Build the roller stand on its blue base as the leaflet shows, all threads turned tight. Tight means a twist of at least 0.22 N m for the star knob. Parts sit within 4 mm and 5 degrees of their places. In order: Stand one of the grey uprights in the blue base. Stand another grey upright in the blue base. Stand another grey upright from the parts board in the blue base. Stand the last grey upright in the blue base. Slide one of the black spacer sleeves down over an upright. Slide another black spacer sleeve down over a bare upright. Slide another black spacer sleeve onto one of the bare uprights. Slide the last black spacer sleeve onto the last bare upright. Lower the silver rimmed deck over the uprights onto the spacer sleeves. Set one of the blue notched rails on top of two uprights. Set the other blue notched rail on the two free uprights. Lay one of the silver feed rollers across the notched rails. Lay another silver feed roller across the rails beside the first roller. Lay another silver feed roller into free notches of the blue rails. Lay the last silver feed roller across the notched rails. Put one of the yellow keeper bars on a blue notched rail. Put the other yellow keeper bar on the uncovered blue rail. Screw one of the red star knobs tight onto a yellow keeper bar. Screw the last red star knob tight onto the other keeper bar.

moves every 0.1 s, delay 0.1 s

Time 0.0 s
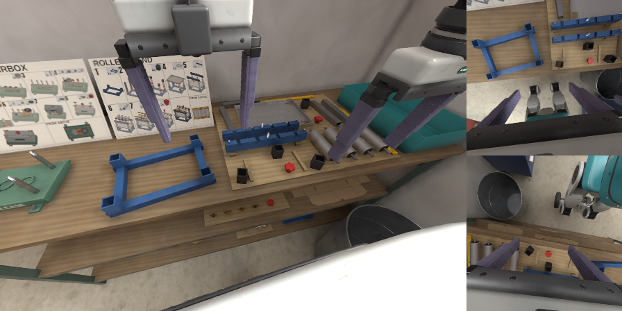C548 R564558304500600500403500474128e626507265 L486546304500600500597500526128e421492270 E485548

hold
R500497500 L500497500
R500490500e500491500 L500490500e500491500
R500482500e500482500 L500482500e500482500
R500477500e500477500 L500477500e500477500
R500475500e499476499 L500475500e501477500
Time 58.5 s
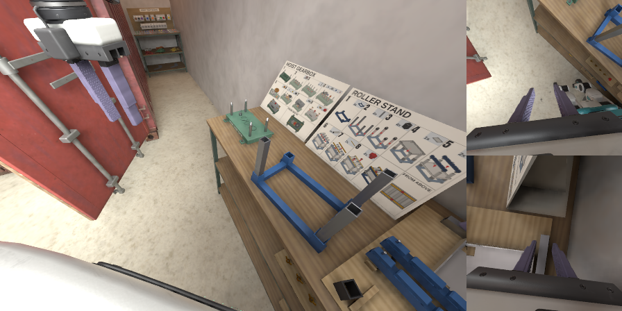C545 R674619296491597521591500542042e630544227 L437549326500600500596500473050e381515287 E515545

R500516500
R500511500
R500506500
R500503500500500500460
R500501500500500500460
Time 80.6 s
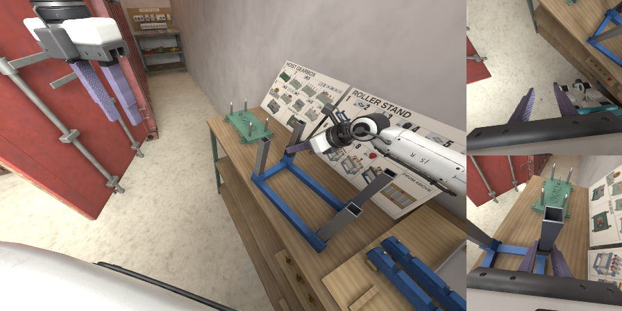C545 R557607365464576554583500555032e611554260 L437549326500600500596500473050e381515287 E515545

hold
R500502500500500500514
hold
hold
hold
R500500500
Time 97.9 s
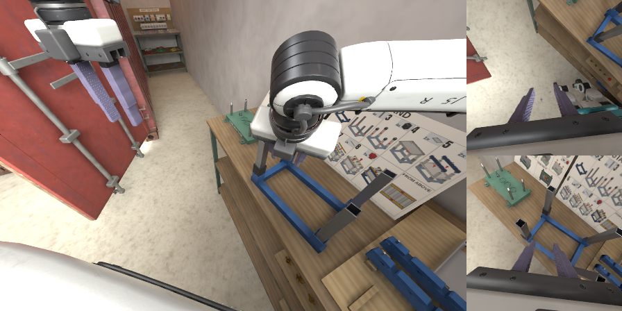C545 R532573319525587543588498452046e589511273 L437550326500600500596500473050e381515287 E515545

B500500484
B500500474
R501500500 B500500465
L501500500 B500500456
R501500500 L501500500 B500500447
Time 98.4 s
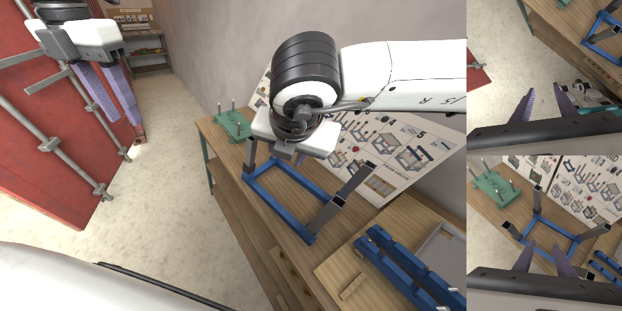C545 R532573319525587543588498452046e588511275 L437550326500600500596500473050e380515285 E515545

B500500440
R501500500 L501500501 B500500435
B500500430
L501500500 B500500425
B500500422
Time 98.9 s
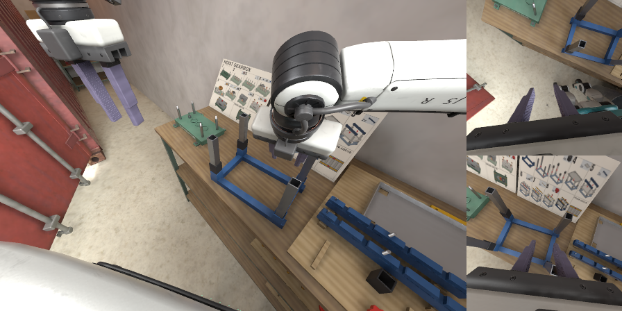C545 R533573319525587543588498452046e587511276 L437550327500600500596500473050e379515284 E515545

B500500421
B500500421
B500500421
B500500423
B500500427
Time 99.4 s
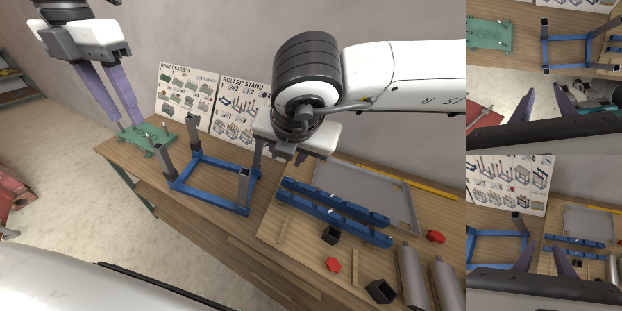C545 R533573319525587543588498452046e587511276 L437550327500600500596500473050e379514284 E515545

B500500432
B500500438
L499500500 B500500445
B500500452
B500500461
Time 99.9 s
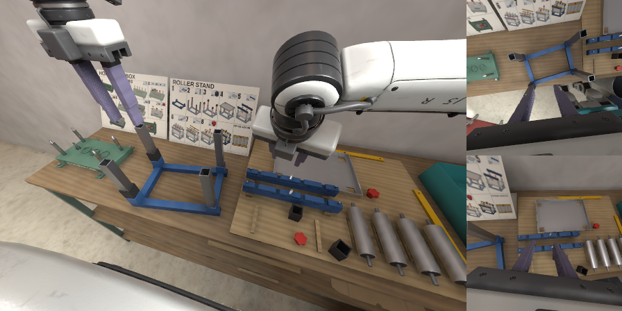C545 R533573319525587543588498452046e588511275 L437550327500600500596500473050e380515286 E515545

B500500470
L499500499 B500500479
R499500500 B500500489
hold
L499500500
